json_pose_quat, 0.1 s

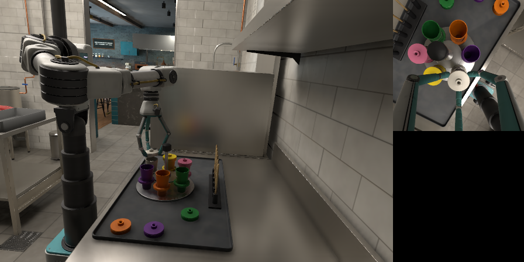R 417 -167 125, 4 -8 -100, -100 -2 -4, 51, tips 0 -31 198, 28 16 199, -28 17 199. Base. Camera 639 -1027 462, -6 96 -26, 100 8 6
{"arm": {"position": [0.417, -0.167, 0.125], "rotation": [0.014, 0.713, -0.699, 0.042], "gripper": 0.051, "thumb": [0.000, -0.031, 0.198], "index": [0.028, 0.016, 0.199], "middle": [-0.028, 0.017, 0.199]}, "base": [0.000, 0.000, 0.000]}

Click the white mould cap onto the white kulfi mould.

{"arm": {"position": [0.417, -0.166, 0.113], "rotation": [0.024, 0.711, -0.697, 0.089], "gripper": 0.036, "thumb": [0.000, -0.015, 0.195], "index": [0.008, 0.003, 0.193], "middle": [-0.008, 0.003, 0.193]}}
